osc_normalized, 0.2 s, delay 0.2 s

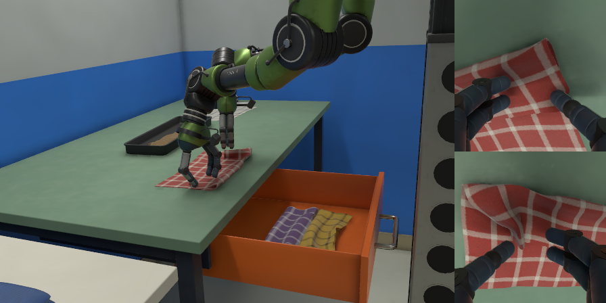R 463 -144 857, -4 16 -99, -33 93 17, 33, tips 0 -26 145, 12 25 147, -12 25 147. L 448 65 824, -7 -17 -98, 38 91 -18, 43, tips 0 31 145, 12 -29 146, -12 -29 147. Base. Camera -48 1023 1204, 39 -88 -28, -92 -39 -5

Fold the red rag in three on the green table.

[-0.004, 0.018, -0.044, 0.008, 0.003, 0.011, 0.47, 0.000, 0.000, 0.000, 0.000, 0.000, 0.000, 0.000, 0.000, 0.000, 0.000, 0.000, 0.000, 0.000, 0.000, 0.000, 0.30, 0.000, 0.000, 0.000, 0.000, 0.000, 0.000, 0.000, 0.000, 0.000, 0.000, 0.000, 0.000]
